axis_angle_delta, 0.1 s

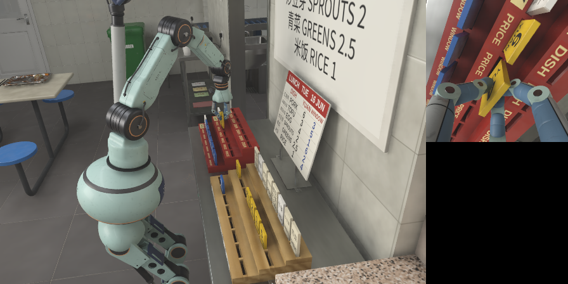R 370 359 124, 0 0 -100, 100 0 0, 2, tips 0 -13 145, 4 5 143, -5 4 145. Base. Camera 170 -1198 815, 8 88 -46, 99 -12 -6

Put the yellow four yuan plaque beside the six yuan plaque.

position: 0.0 -0.1 -0.5; gripper: 2.6; thumb: 0.1 2.6 -1.7; index: -2.4 -1.7 -2.3; middle: 2.8 -1.8 -2.7
